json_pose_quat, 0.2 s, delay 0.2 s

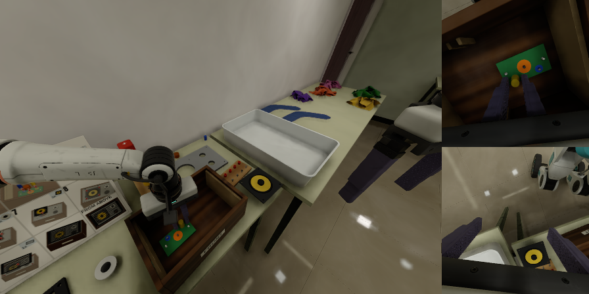R 263 -353 1058, 0 0 -100, 0 100 0, 128. L 383 68 827, 0 0 -100, -33 95 0, 24. Base. Camera 154 -16 1304, 76 -15 -63, -19 -98 0
{"right": {"position": [0.263, -0.353, 1.058], "rotation": [0.000, 0.000, 1.000, 0.000], "gripper": 0.128}, "left": {"position": [0.383, 0.068, 0.827], "rotation": [0.000, 0.165, -0.986, -0.001], "gripper": 0.024}, "base": [0.000, 0.000, 0.000]}

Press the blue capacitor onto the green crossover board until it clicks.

{"left": {"position": [0.382, 0.081, 0.886]}}
